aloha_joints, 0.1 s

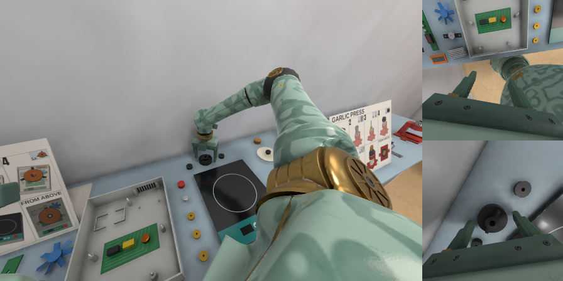R joints -49 113 26 94 119 -65 108, 443 -483 25, 0 0 -100, -96 -29 0, 85. L joints 125 20 -89 127 146 -101 82, 302 37 250, 0 0 -100, -82 -58 0, 70. Torso joints 288. Base. Head -56 37. Camera 135 -72 517, 44 -66 -61, -83 -56 0
[2.181, 0.349, -1.553, 2.209, 2.557, -1.759, 1.424, 0.63, -0.858, 1.964, 0.455, 1.648, 2.069, -1.132, 1.877, 0.77, 0.288, 0.000, 0.000, 0.000, -0.979, 0.650]

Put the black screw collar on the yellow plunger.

[2.181, 0.350, -1.553, 2.209, 2.557, -1.759, 1.423, 0.63, -0.897, 1.977, 0.459, 1.634, 2.058, -1.089, 1.863, 0.77, 0.288, 0.000, 0.000, 0.000, -0.979, 0.650]
